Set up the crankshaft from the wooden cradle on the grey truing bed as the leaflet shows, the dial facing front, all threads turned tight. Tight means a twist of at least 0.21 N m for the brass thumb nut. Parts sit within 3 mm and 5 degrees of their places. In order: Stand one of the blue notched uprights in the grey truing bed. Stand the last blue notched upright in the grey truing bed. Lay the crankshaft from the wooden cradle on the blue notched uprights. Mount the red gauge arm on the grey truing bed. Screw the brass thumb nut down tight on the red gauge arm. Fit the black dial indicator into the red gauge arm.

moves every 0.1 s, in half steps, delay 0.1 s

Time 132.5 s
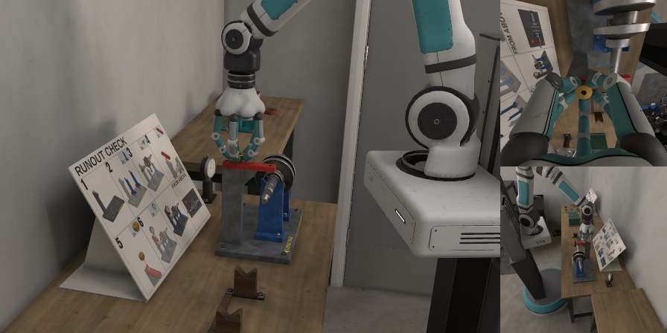C520 R496607563499600500525500403024t500480647i519494646m512516646r489516646l481494646e569484526

R502498500498604500500t500512493
R502498500498604500500r509486491
R502498500500604500500
R502498500500604500500
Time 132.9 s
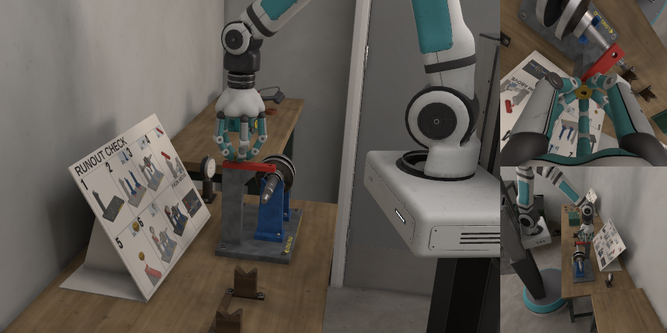C520 R496607563499600499448499415023t500480646i519494646m511515646r489516646l482494646e569484526

R502498500500604500500
R502498500500604500500
R502498500500604500500
R502498500498604500500
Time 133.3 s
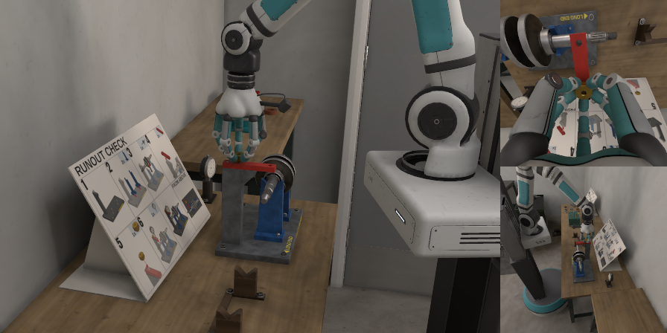C520 R496607563499600500403500477023t500480646i519494646m511515646r489516646l482494646e569484526

R502498500498604500500
R502498500500606500500
R502498500500606500500
R502498500500604500500
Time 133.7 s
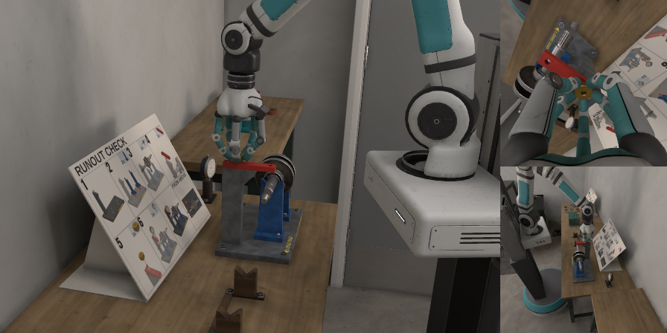C520 R496607563500600500416500554023t500480646i519494646m511515646r489516646l482494646e569484526

R502498500500604500500
R502498500500604500500
R502498500500604500500
R502498500500604500500
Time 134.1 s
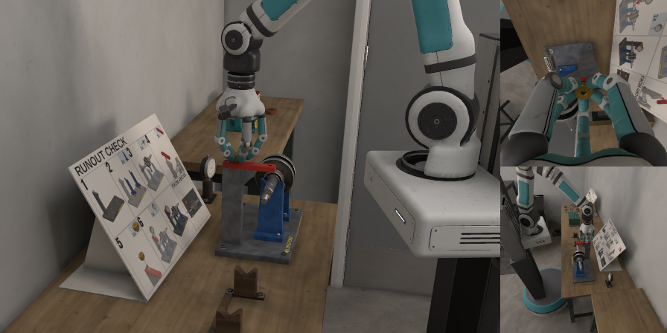C520 R496607563500600500480500598023t500480646i519494646m511515646r489516646l482494646e569484526

R502498500500604500500
R502498500500604500500
R502498500500604500500
R502498500500604500500
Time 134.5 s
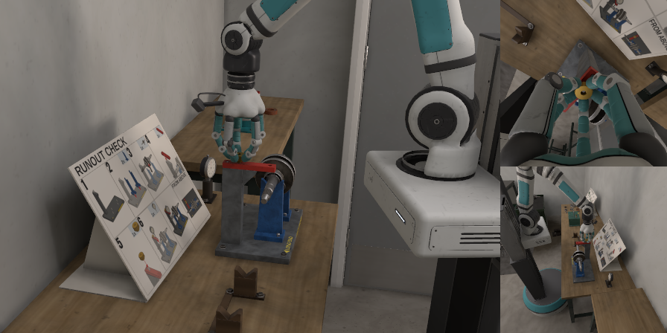C520 R496607563500600500555500583023t500480646i519494646m511515646r489516646l482494646e569484526

R502498500500604500500i483504490m488487490
R502498500500604500500
R502498500500604500500
R502498500500598500500
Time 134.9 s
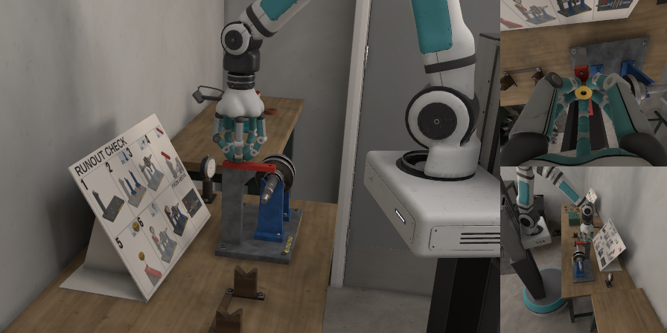C520 R496607563500600500598500519023t500480646i519494646m511516646r489516646l482494646e569484526

R502496500500560500500
R502496500500520500500
hold
hold
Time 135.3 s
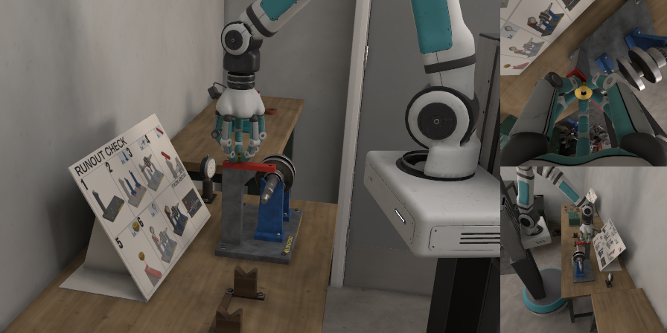C520 R496607563500600499596500472023t500480646i519494646m511516646r489516646l482494646e569484526

hold
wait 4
R502494500500492500500t500506497i491502496m494493496r505493496l509503496
R502492500500480500500t500499500i499500500m500499500r500499500l501500500
R502494500500460502500i501500500m501500500r500501500l499500500
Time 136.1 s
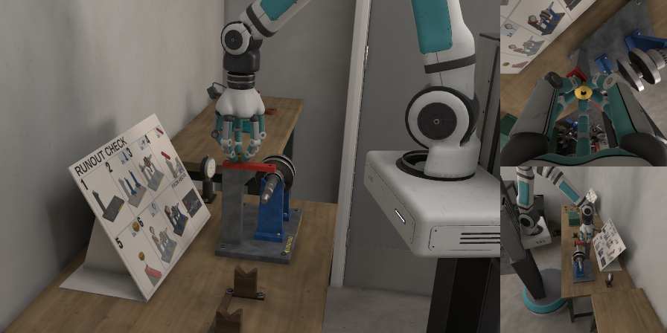C520 R496607563500600499597500477023t500480646i519494646m511516646r488516646l481493647e569484526

R502494500500440502500m501500499
R502496500500420500500t500500499i500499499m500500499r500501499l499500499
R502498500500404500500t500499499i500499499m501501499
R502500500500398500500t500498500i502499500m501502500r498502500l498500500
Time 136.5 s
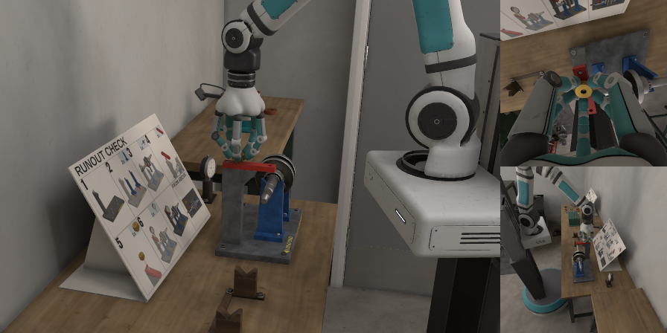C520 R496606563500600500593501537027t500478646i521494646m512518646r487517646l480493646e569484526

R502500500500396500500t500498500i502499500l498500500
R502500500500396500500m501501500r499501500
R500498500500396500500m501501500r500501500l498500500
R500498500500396500500m501501500r500501500
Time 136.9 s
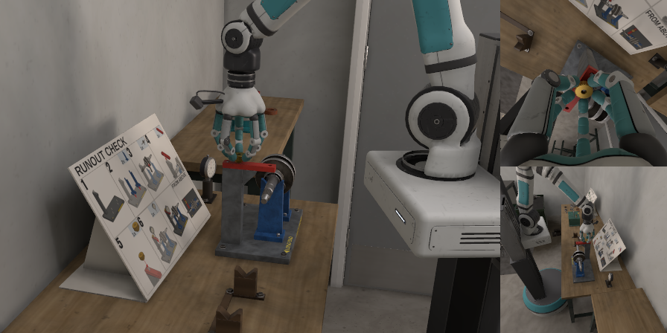C520 R496606563500600500548500588031t500476646i523493646m513519646r486519646l478493646e569484526

R502500500500396500500t500499500
R502500500500396500500
R502498500500396500500m501500500
R502498500498396500500i501499500
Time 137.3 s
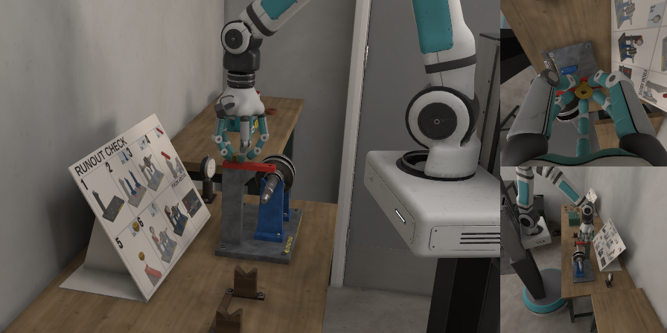C520 R496606563500600500471500596033t500475646i523493646m514520646r486519646l477493646e569484526

R502498500498396500500
R502498502500396502500
R502498502500396502500
R502500500500398500500
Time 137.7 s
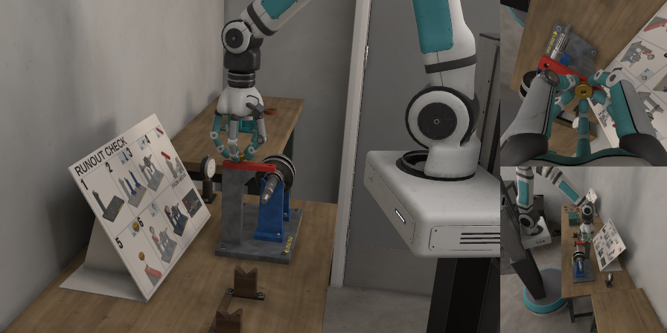C520 R496606563499600499411500546033t500475646i524492646m515520646r486520646l477493646e570484526

R500500500500398500500
R500498500500396500500
R502498500500396500500
R502500500500396500500
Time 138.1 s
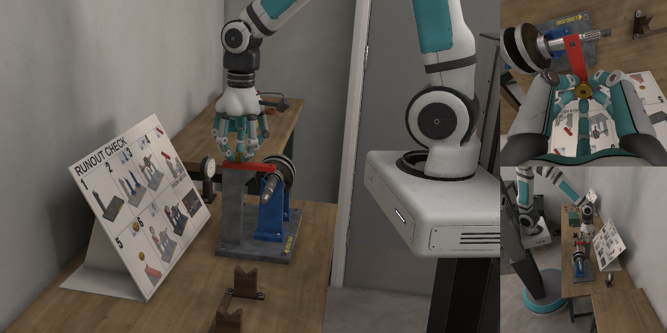C520 R496606563500600499405500469033t500475646i524492646m515520646r486520646l477493646e569484526

R502500500500396500500
R502498500500396502500
R502498500500396502500
R502498502500396500500
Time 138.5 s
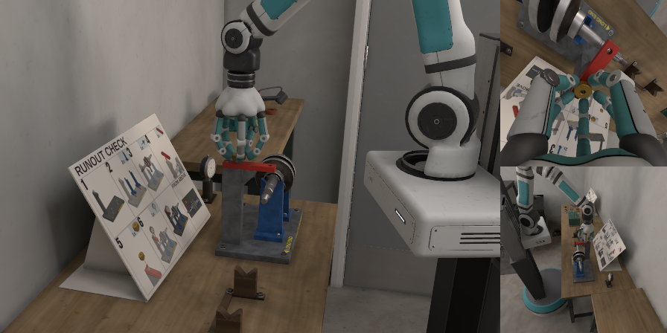C520 R496606563500600499464499407033t500475646i524492646m515520646r486520646l477493646e569484526

R502498502500396500500
R500500500500396502500
R502500500500396502500
R502498500500396500500
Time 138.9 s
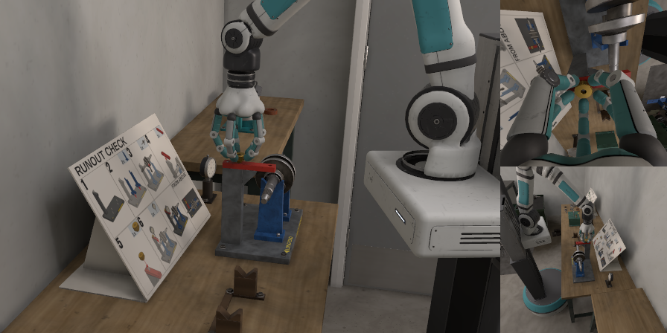C520 R496607563500600499533499406033t500475646i524492646m515520646r486520646l477493646e569484526

R502498500500404500500
R502498500500440500500
hold
hold
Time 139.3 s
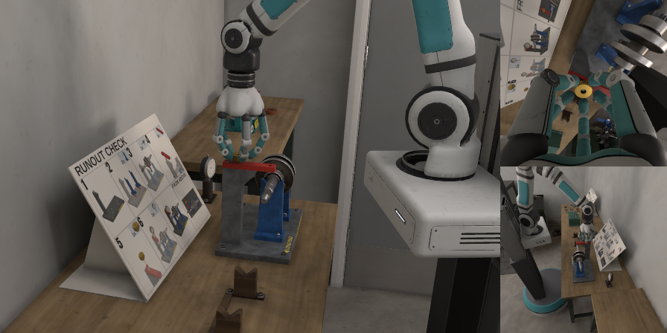C520 R496606563500600499578499438033t500475646i524492646m515520646r486520646l477493646e569484526

R500500500500500502500
hold
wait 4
R502500502
hold
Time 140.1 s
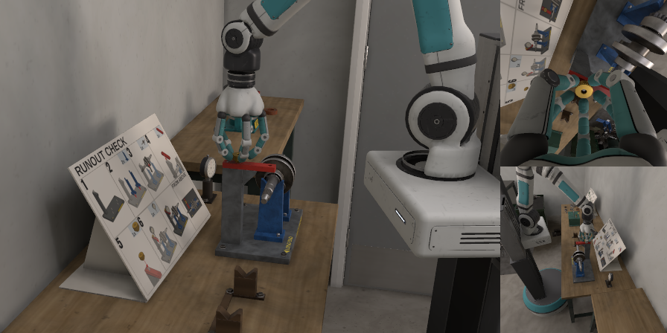C520 R496606563499600499578500438033t500475646i524492646m515520646r486520646l477493646e569484526

hold
hold
R502502500500510500500t500502500i497501500m498498500r501498500l503501500
R502502500500520500500t500504500i496502500m498497500r502497500l505501500
R502502500500538500500m498497500
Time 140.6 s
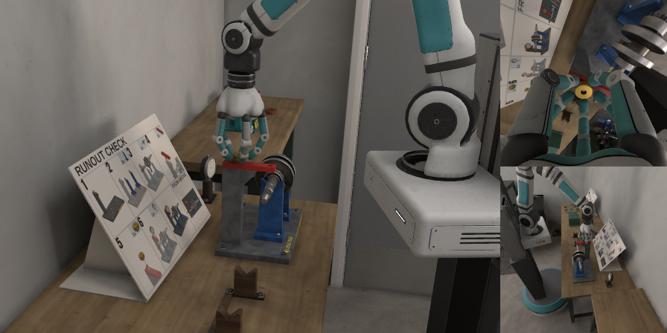C520 R496607563499600499576500435032t500476646i524492646m514520646r486519646l477493646e569484526

R502500500500560500500t500504500i496502500m497497500r502497500l505501500
R502500500500582500500t500499500i495501500m497497500r502497500l501500500
R502498500500596500500t500501500i498500500m499499500r500499500l502500499
R502500500500602500500t500505497i492503495m496494496r504494496l509502495
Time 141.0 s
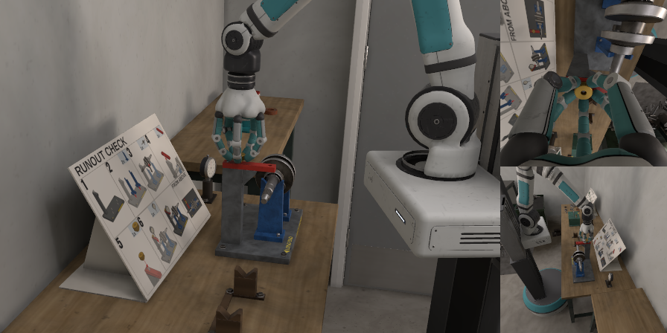C520 R496607563499600500542500409026t500478647i520493647m512517647r488517647l480494647e569484526

R500500500500604498500t500510495i486505491m492489492r508489492l516504491
R500500500500604498500t500512494i483507489m490486490r510486490l519505489
R502498502500604500500
R502496502500604502500r509487492
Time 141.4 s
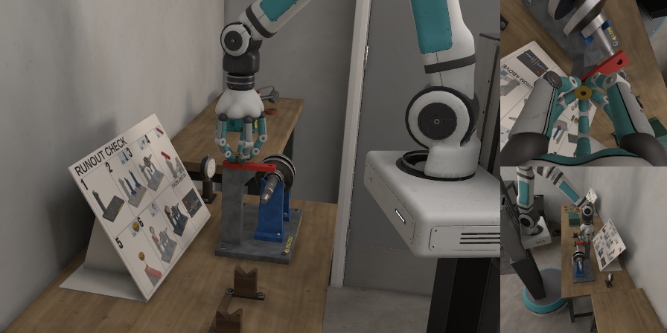C520 R496608563500600500465500406023t500480646i518493646m511515645r489515645l481495646e569484526

R502496500500604500500i484506491
R502498500500604500500
R502498500500600500500l519503490
R502496500500576500500
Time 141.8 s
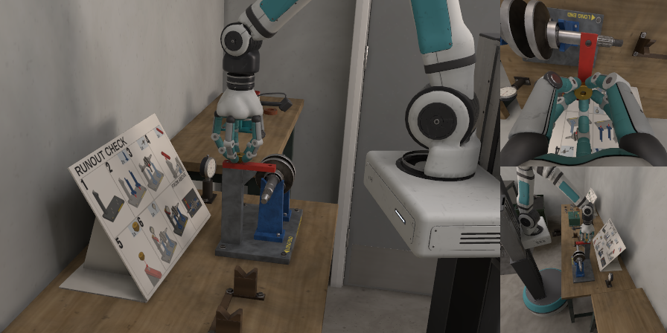C520 R496608563500600500409500459022t500480645i518493646m511515645r489515645l481495646e569484526

R502498500498548500500
R504498500498536500500
R504496500500534500500
R502498500500534500500
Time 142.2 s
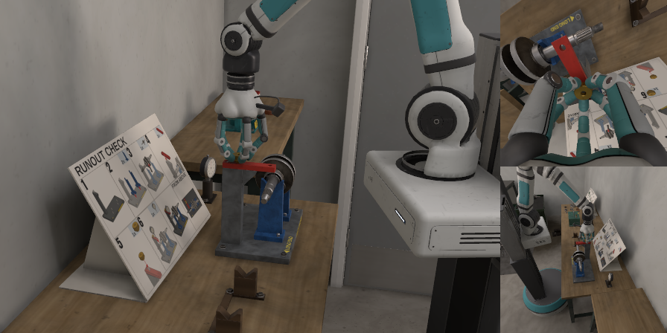C520 R496608563500600499400500503022t500480645i518493646m511515645r489515645l481495646e569484526

R502498500500536500500i485507491
R504496500500560500500
R502498498500588500500
R502498498500600500500
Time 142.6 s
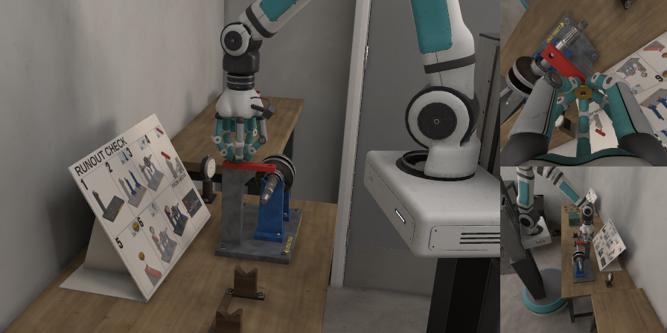C520 R496608563500600500407500536022t500480645i518493646m511515645r489516646l481495646e569484526

R502496500500604500500
R502498498500604500500
R502498498500604500500
R502496498500604500500
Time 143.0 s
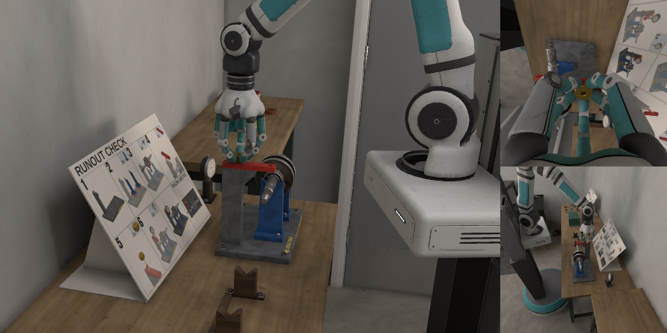C520 R496608563500600500459500591022t500480645i518493646m511516645r489516646l481495646e569484526

R502498498500604500500
R502498498500604500500
R502498498500606500500
R502498498500606500500
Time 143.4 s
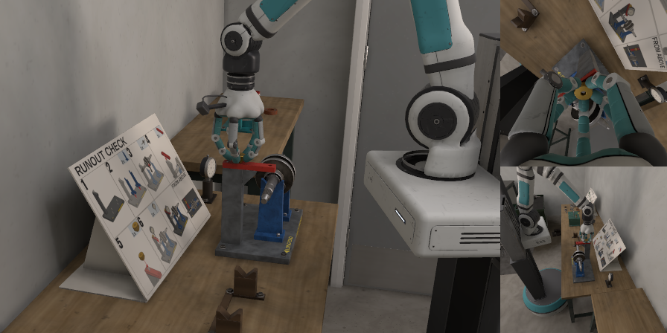C520 R496608563500600500537500593022t500480645i519493646m511516646r489516646l481495646e568484526

R502496498500604500500
R502496498500604500500t500511494i485507491r508486491l518502490
R500498500500604500500
R500498500500604500500
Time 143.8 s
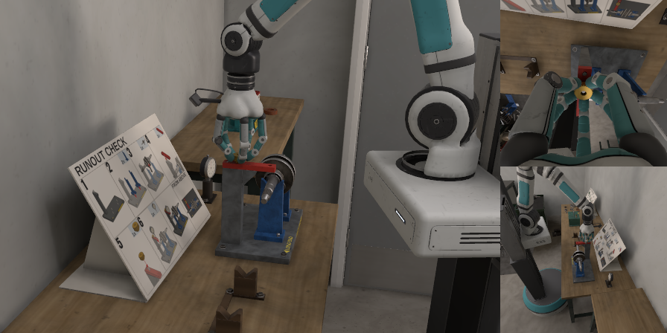C520 R496608563500600499592500538022t500480645i519493646m511516646r489516646l481495646e569484526

R500496500502600500500
R500496500502564500500
R500498500500524500500
hold
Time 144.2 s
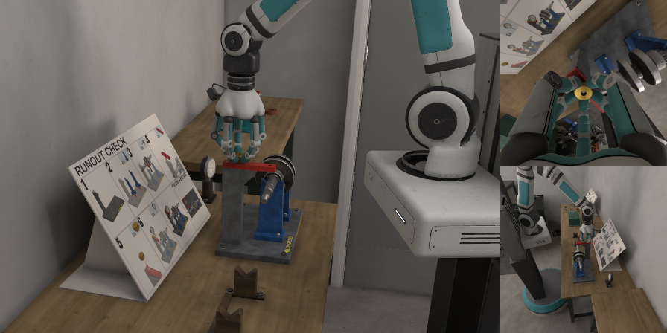C520 R496608563500600500596500473022t500480645i519494646m511516646r489515645l481495646e569484526

hold
R502496500500490502500t500509495i488506493m493489493r507489493l515502492
R502494500500478502500t500503499i495502498m497496498r503496498l506501498
R500494500500460500500t500499500i500499500m501500500r500501500l500501500
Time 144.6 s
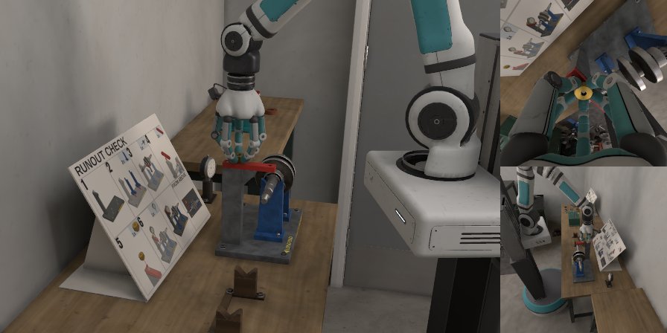C520 R496608563499600499597500476023t500480645i519494646m511516646r489515646l481495646e569484526

R500496500500440500500i500499500l499500500
R502496500500420500500i500499499m501500499r500500499
R502496500500404500500t500499499i501500499m500500499r500500499l499500499
R502498500500396500500t500499499i501500499m501500499r500501499l499500499
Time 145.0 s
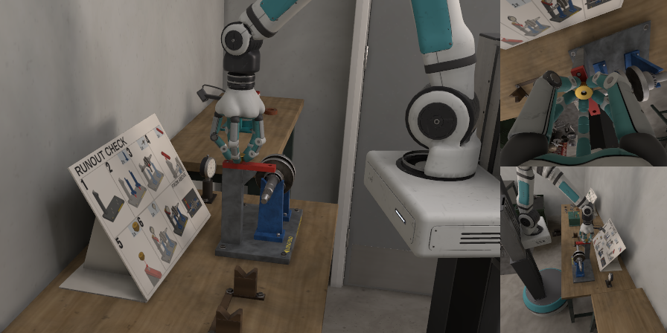C520 R496607563500600500596500526027t500478646i521493646m512518646r487517646l479494647e569484526

R502500500500396500500
R502500500500396500500m501500500r500501500l499500500
R502500500500396500500
R502500500500396500500
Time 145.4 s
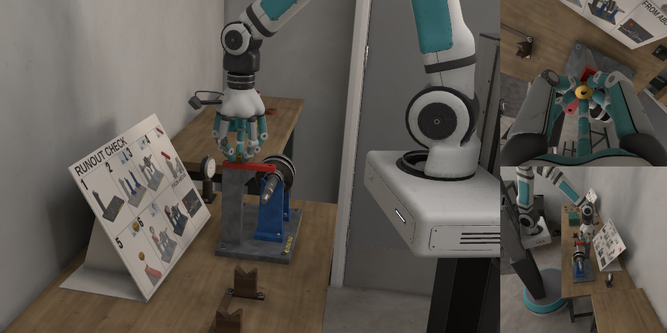C520 R496607563500600500548500588028t500477645i521493646m513518646r487518645l479494646e569484526

R502498500500396500500
R502498500498396500500
R502498500498396500500
R500500500500394500500
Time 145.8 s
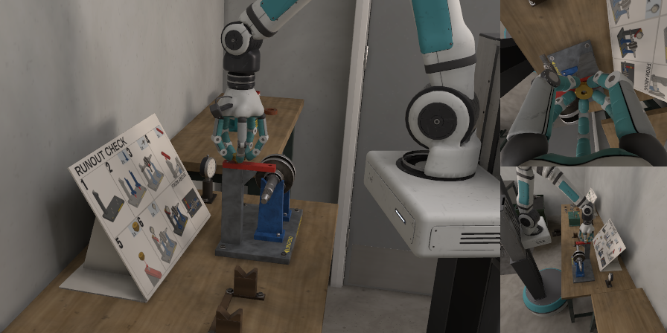C520 R496607563500600500481500598029t500477645i521493646m513518646r487518646l478494646e569484526

R500500500500394502500
R502498500500396500500
R502498502500396500500t500500501
R500498500500396500500
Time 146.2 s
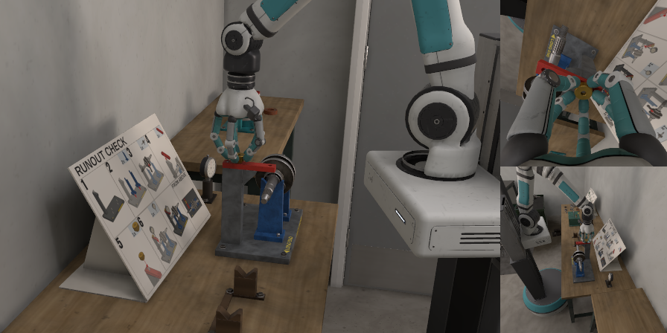C520 R496607563500600500416500555029t500477645i521493646m513518646r487518646l478494646e569484526

R502498500500396500500
R502498500500396500500
R502500500500396500500
R502500500500396500500i501499501m500501500l499499500
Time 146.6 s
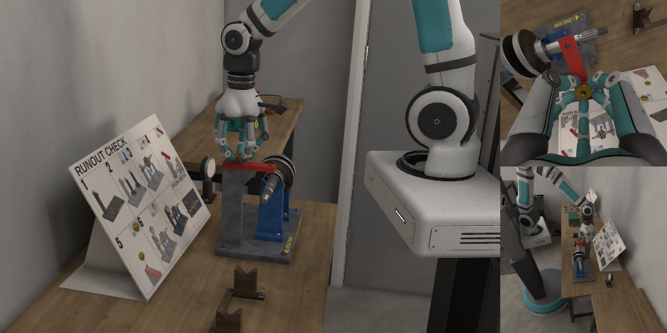C520 R496607563500600500402500478029t500477646i521493646m513518646r487518646l478494646e569484526

R502498500500396500500
R502498500500396500500r499501500
R500498502500396502500t500499500i501500500
R500500502500396502500m501501500l499499500
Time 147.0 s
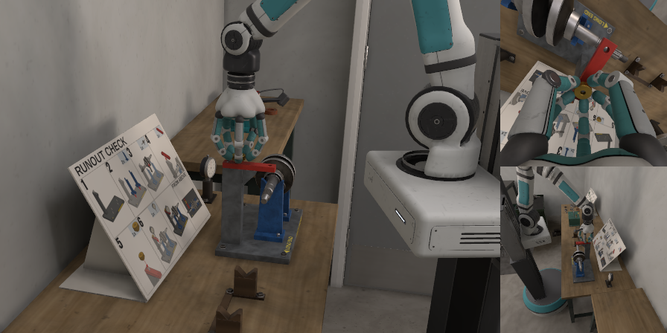C520 R496607563500600500447500415030t500477646i522492646m513519646r487519646l477494646e569484526

R502500500500396500500t500499500i501500500
R502498500500396500500t500499501m501501501r499501501
R502498500500394500500t500499501
R502498500500394500500
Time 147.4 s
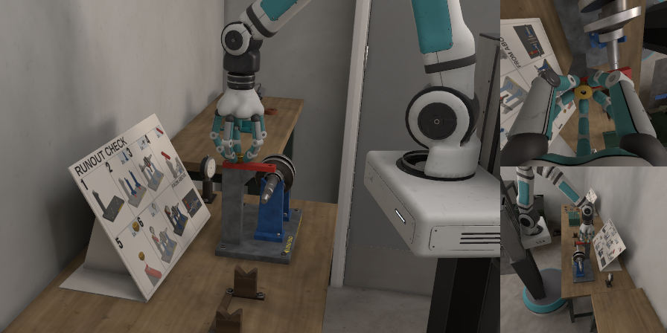C520 R496607563500600500524500403032t500476646i523492646m514520646r486519646l476493646e569484526

R502500500500404500500
R502500500500440500500
hold
hold
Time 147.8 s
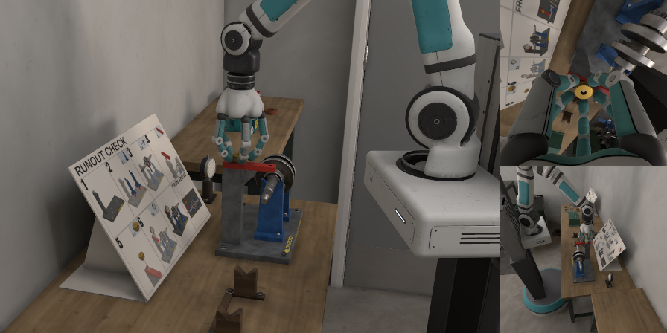C520 R496607563500600500578500438034t500475647i523492646m514520647r485520647l476493646e569484526

hold
R500498502500510502500t500504500i497501500m498497500r502497500l502500500
R500498502500520500500t500505500i496502500m497496500r503496500l504501500
R502498500500540500500t500506500i496502500m497495500r503496500
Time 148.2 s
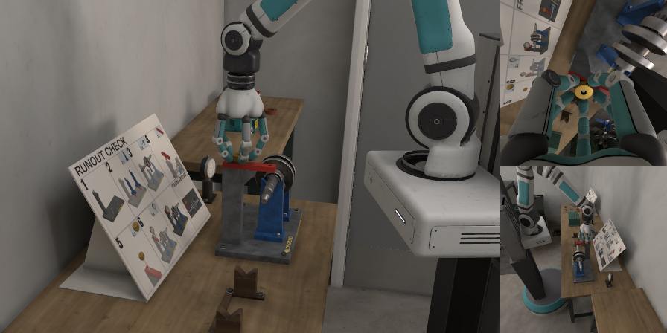C520 R496607563500600500576500435031t500477647i522493646m514519647r486519647l477493646e569484526

R502500500500560500500t500505500i496502500m497495500r503496500l504501500
R502500500500580500500t500500499i500500499m500499500r500499500l504501501
R502500500500594500500t500504498i497501498m497497498r502497498l501500499
R502500500500600500500t500509496i491503496m493491495r506491495l507502496
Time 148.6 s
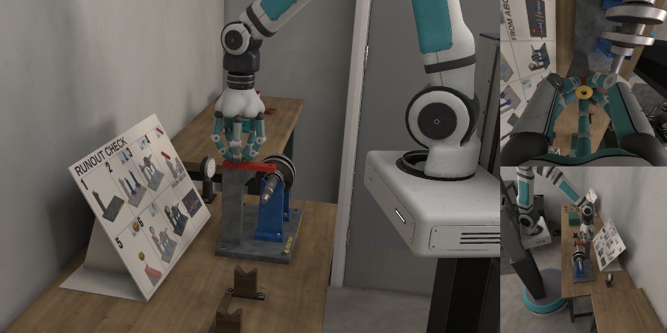C520 R496607563500600500535500406026t500479647i521493647m513517648r488517647l481494647e569484526

R502500500500602500500t500514494i484505492m489486491r510486491l513504492
R502500500500604500500t500515492i482506490m487484489r511484489l516505490
R502498500500604500500t500515492l516505491
R502498500500602500500
